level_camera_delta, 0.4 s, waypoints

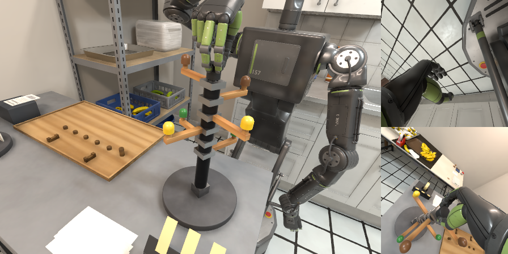R 60 86 395, -1 100 -2, -51 -2 -86, 28, tips 14 22 124, 24 62 125, 7 68 126, -10 40 61, -21 40 55. L 573 866 620, 57 49 65, -2 -79 61, 50, tips 15 -14 125, 21 -79 126, 4 -80 125, -12 -80 122, -28 -82 109. Base. Camera 1327, 4 51 86, 100 -7 0

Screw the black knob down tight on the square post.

R501499500500509500505t500497500i500504500m500503500r500500501l500500501 L500500500500500500499t500501500i500500500m500501500r500500500l500500500 B500500500
